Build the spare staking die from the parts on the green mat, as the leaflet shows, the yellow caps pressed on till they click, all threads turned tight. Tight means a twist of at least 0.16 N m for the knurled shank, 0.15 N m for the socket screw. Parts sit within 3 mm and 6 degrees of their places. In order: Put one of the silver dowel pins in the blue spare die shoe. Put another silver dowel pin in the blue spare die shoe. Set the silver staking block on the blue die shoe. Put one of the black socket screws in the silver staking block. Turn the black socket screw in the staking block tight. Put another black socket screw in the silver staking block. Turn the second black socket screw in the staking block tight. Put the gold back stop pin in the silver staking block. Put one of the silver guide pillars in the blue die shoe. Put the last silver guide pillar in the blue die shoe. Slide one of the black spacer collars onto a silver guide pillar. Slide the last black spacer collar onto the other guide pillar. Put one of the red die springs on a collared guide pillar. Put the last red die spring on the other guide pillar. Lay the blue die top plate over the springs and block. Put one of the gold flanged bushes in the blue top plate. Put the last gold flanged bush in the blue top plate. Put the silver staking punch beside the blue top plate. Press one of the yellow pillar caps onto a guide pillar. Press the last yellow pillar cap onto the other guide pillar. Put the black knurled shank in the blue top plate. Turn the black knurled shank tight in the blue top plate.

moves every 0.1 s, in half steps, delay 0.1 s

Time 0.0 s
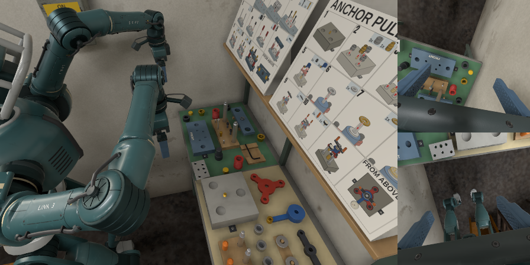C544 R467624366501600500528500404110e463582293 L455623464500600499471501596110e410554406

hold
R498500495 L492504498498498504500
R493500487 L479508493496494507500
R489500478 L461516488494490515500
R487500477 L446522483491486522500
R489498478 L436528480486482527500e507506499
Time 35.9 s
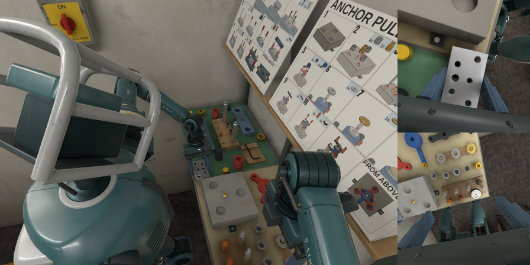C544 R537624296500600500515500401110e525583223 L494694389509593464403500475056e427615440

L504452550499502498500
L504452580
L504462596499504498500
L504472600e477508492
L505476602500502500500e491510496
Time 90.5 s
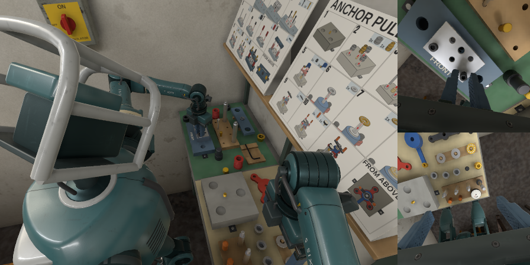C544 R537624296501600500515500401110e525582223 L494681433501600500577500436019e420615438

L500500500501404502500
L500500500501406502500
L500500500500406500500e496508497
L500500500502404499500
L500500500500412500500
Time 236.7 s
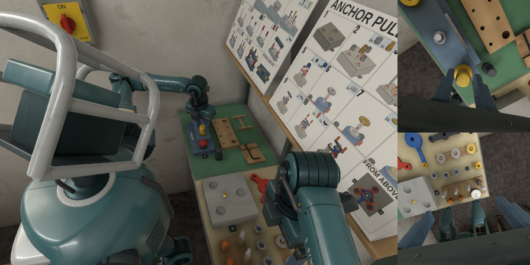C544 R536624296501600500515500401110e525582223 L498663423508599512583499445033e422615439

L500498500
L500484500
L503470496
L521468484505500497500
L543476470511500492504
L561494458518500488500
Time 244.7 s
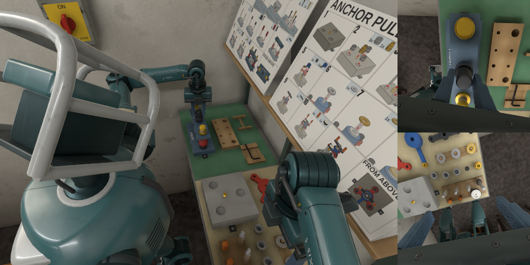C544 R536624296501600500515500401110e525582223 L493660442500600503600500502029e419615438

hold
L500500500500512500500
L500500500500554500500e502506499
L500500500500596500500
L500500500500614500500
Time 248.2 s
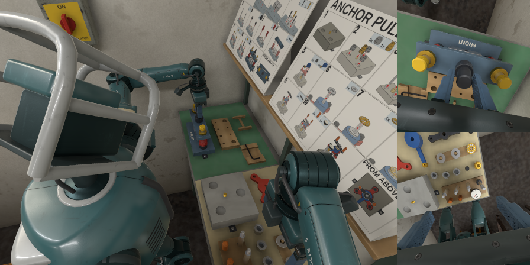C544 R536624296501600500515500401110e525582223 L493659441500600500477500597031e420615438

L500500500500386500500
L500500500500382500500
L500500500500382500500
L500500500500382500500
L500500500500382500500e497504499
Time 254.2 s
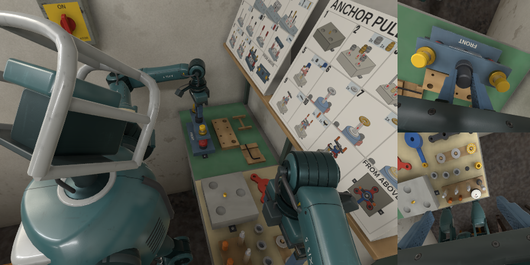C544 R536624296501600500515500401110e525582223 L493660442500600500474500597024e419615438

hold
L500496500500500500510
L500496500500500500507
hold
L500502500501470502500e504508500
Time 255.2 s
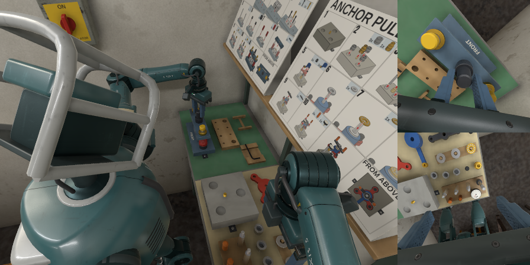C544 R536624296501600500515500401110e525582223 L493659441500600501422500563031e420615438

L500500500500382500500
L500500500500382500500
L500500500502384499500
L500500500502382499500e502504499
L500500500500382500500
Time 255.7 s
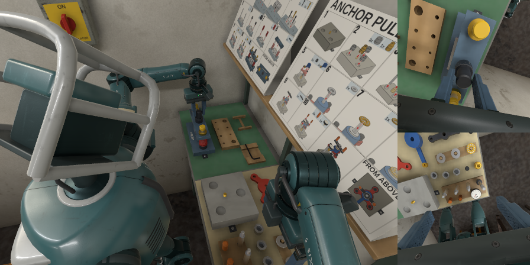C544 R536624296501600500515500401110e525582223 L493659441500600500404500471031e420615438

L500500500500382500500
L500500500500382500500
L500500500502384499500e502504499
L500500500502382499500
L500500500500382500500
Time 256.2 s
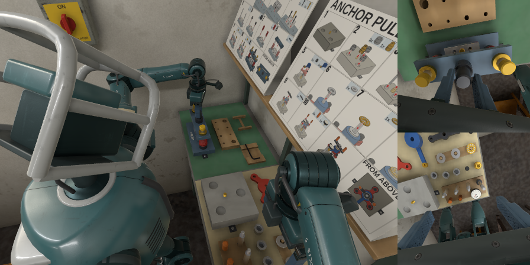C544 R536624296501600500515500401110e525582223 L493659441500600500480500402031e420616438

L500500500500382500500
L500500500500382500500e502506499
L500500500500382500500
L500500500500382500500
L500500500500382500500
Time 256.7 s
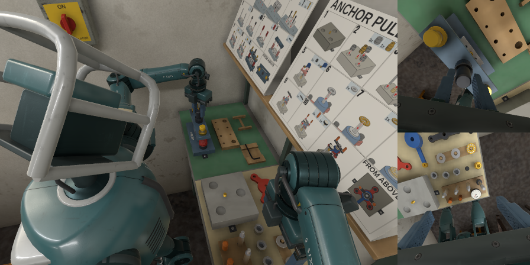C544 R536624296501600500515500401110e525582223 L493659441500600500583500445031e420616438

L500500500500382500500
L500500500500382500500e502506499
L500500500501382502500
L500500500501384502500
L500500500500384500500
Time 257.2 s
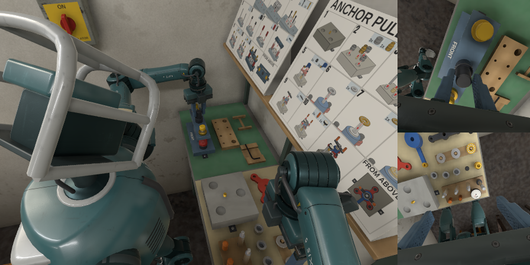C544 R536624296501600500515500401110e525582223 L494659441500600500588500548031e420616438

L500500500502398499500
L500500500500420500469
L500500500500450500500
hold
L500500500500496500500
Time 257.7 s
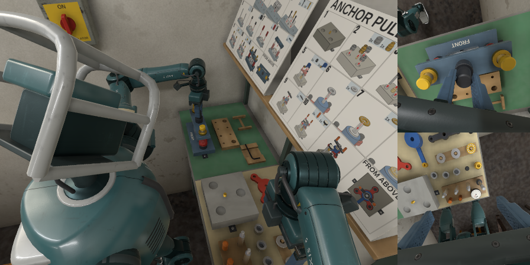C544 R536624296501600500515500401110e525582223 L493659441500600500529500596026e420615438

hold
L500500500500530500500e502508499
L500500500500578500500
L500500500500608500500
L500500500500616500500
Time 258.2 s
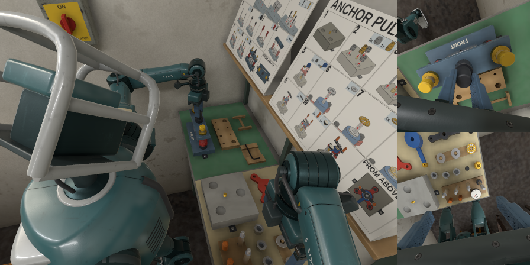C544 R536624296501600500515500401110e525582223 L493660441500600500548500588024e420616438

L500500500500618500500e497502499
L500500500500618500500
L500500500498618501500
L500500500498618501500
L500500500500618500500e502504499
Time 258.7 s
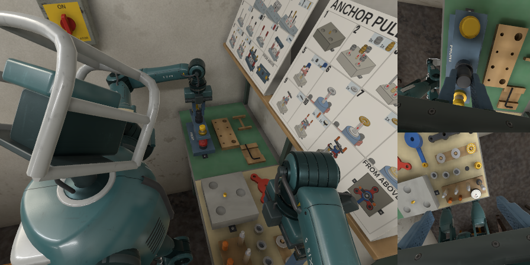C544 R536624296501600500515500401110e525582223 L493660441500600500600500500024e420616438

L500500500500618500500
L500498500500618500500
L500498500500618500500
L500498500500618500500e504504500
L502498499500618500500
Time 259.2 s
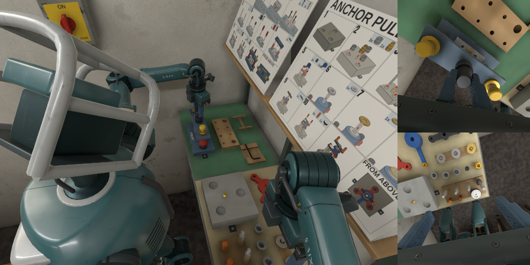C544 R536624296501600500515500401110e526581223 L493660441500600500547500412024e419615438

L502498499500618500500
L502498499500618500500
L502498499500618500500
L502498499500618500500e504502500
L502498499500618500500
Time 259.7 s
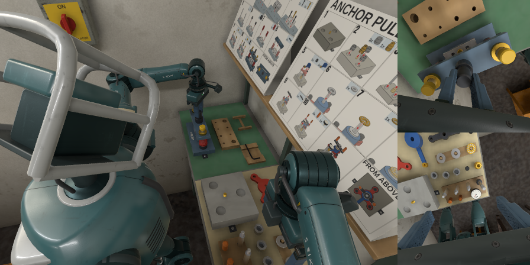C544 R536624296501600500515500401110e525582223 L493660442500600500454501411024e419615438

L502498499500618500500
L501498497500620500500
L501498497500618500500e504502500
L501498497500618500500
L499498498500618500500
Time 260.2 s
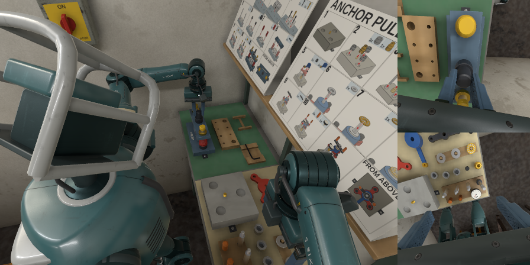C544 R536624296501600500515500401110e525582223 L493660442501600500401500510024e419616438

L499498498500618500500e502504499
L499498498501618502500
L499498498501602502500
L499498498500580500500
L499498498500550500500
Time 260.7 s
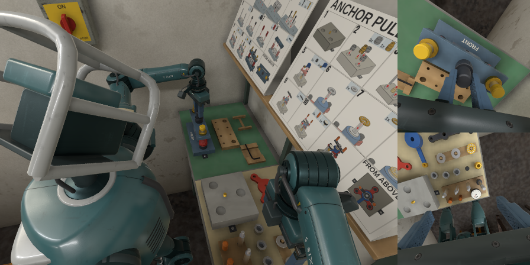C544 R536624296501600500515500401110e525582223 L493660442501600500458500591024e419616438

hold
hold
L499498498500500500510
L499498498500500500507
hold
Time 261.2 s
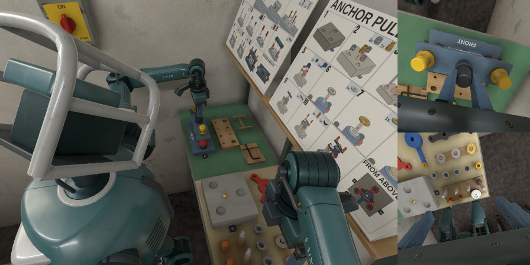C544 R536624296501600500515500401110e525582223 L493660442501600500479500598026e419615438

hold
L501500502
L501500502501470502500
L500500500501424502500
L500500500500394500500e502506499
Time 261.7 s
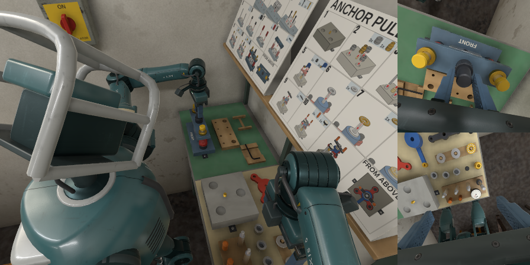C544 R536624296501600500515500401110e525582223 L493660441500600501464499593031e420615438

L500500500499384498500
L500500500500380500500
L498500501500382500500
L500498500500382500500e497504499
L500500500500382500500
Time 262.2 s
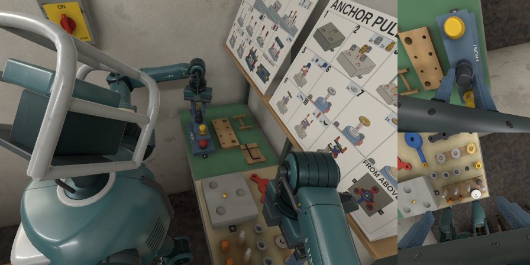C544 R536624296501600500515500401110e525582223 L493659442500600500401500514031e420615438

L500500500500382500500
L500500500500382500500
L500500500500382500500e502506499
L500500500500382500500
L500500500502382499500
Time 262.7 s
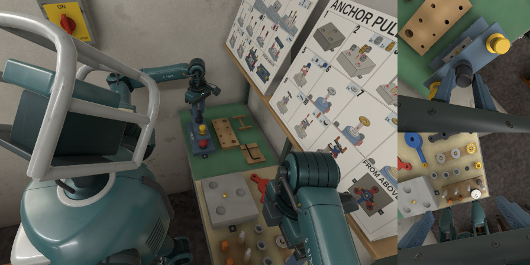C544 R536624296501600500515500401110e525582223 L493659441500600500433500426031e420616438

L500500500501382502500
L500500500500382500500
L500500500500382500500e502506499
L500500500500382500500
L500500500500382500500
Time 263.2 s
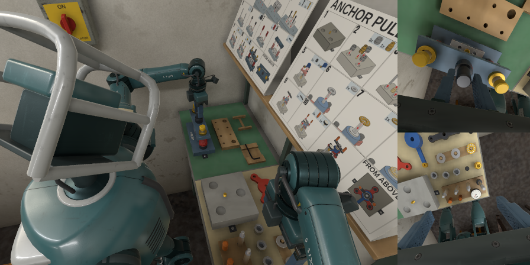C544 R536624296501600500515500401110e525582223 L493659441500600500543500410031e420616438

L500500500500382500500
L500500500501382502500
L500500500501382502500e500502500
L500500500500382500500
L500500500502384499500
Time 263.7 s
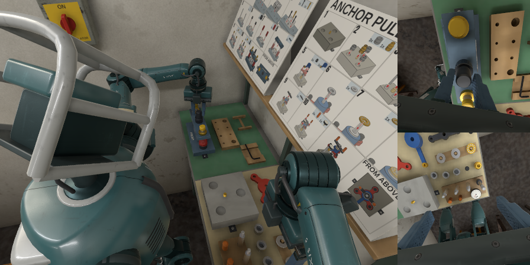C544 R536624296501600500515500401110e525582223 L493660441500600500599500485031e420616438

L500500500500382500500
L500500500500382500500e502506499
L500500500500382500500
L500500500500398500500
L499500498500422500469
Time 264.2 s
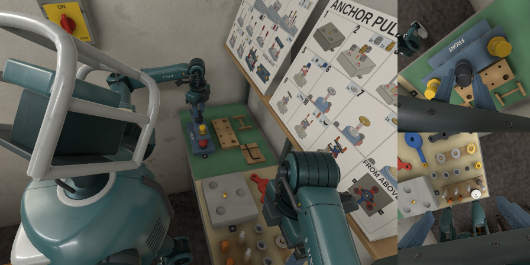C544 R536624296501600500515500401110e525582223 L493659442500600500552500586031e420616438

L500500500500450500500
hold
hold
hold
L500500500500528500500
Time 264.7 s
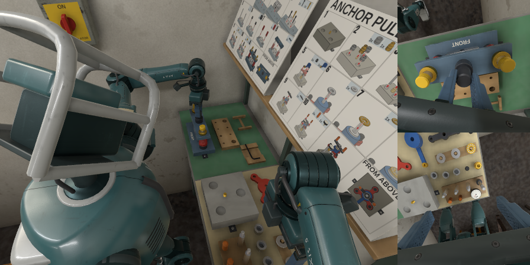C544 R536624296501600500515500401110e525582223 L493659442501600500524499597024e419616438

L500500500500574500500
L500500500500604500500e504502500
L500500500500610500500
L500500500500612500500
L500500500500614500500
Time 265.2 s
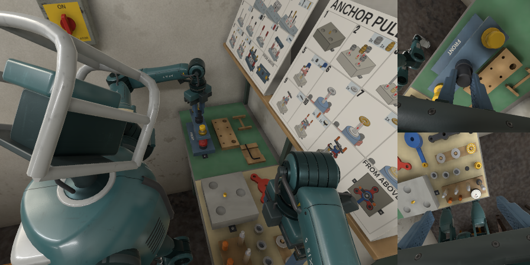C544 R536624296501600500515500401110e525582223 L493659441501600500584499554024e419616438

L500500500500614500500e504502500
L500500500501612502500
L500500500500612500500
L500500500500614500500e504500500
L500500500500604500500
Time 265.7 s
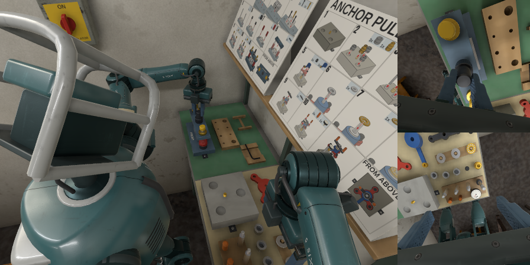C544 R536624296501600500515500401110e525582223 L493659441501600500589500455024e419616438

L500500500500588500500
L500500500500572500500
L500500500500558500500
L500500500500546500500
L500500500500536500500e504504500
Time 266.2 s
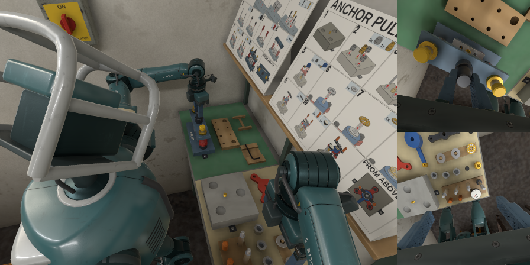C544 R536624296501600500515500401110e525582223 L493660442501600500540500408024e419615438

L502500499500528500500
L502500499500524500500
L500500500500516500500
L500500500500508500500
hold
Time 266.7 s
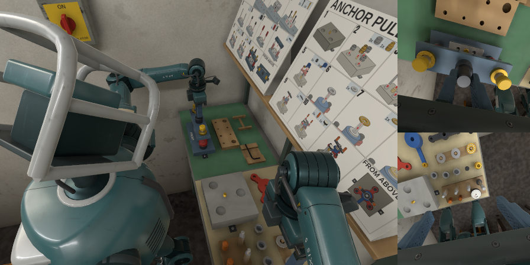C544 R536624296501600500515500401110e525582223 L493660442500600500521500402024e419616438

hold
L500500500500502500510
L500498500500500500507
L500484500
L500466500502500499529
L495446498503500489500
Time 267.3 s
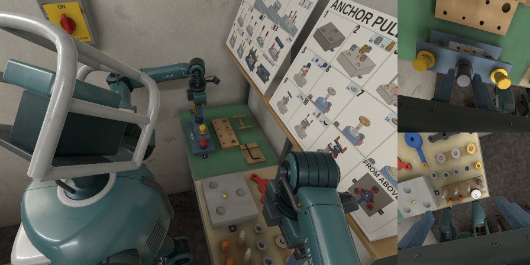C544 R536624296501600500515500401110e525582223 L493658442500600500521500402031e420616438

L489432497504500478500e467522488
L479428495506500465500e450540479
L475432495509500457500
L478448496506500460500
L485462497506500472500e453518475
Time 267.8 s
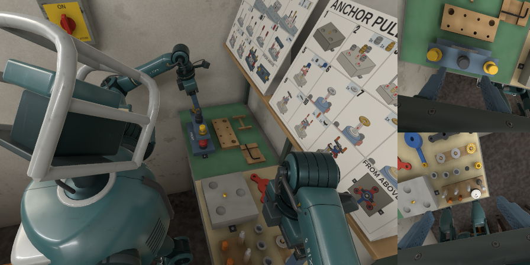C544 R536624296500600500515500401110e525582223 L490642441524597506521501402060e410623434

L493482499502502487500
hold
hold
L500500500500500500500
hold
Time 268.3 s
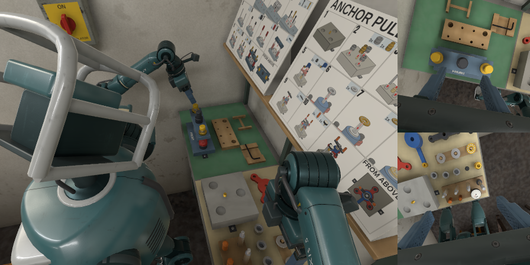C544 R536624296501600500515500401110e525582223 L488637440536593508520500402060e404625431

hold
hold
hold
hold
hold
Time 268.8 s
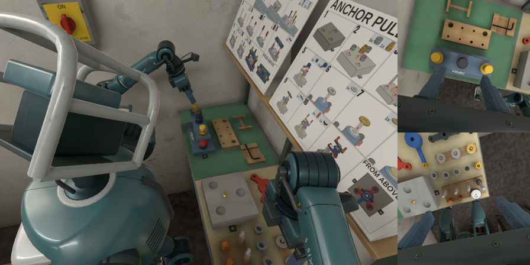C544 R536624296501600500515500401110e525582223 L487637440537593508520500402060e404625431

hold
hold
hold
hold
hold
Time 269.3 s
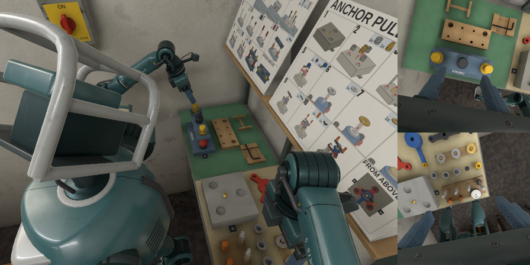C544 R536624296501600500515500401110e525582223 L487637440537593508520500402060e404625431

done
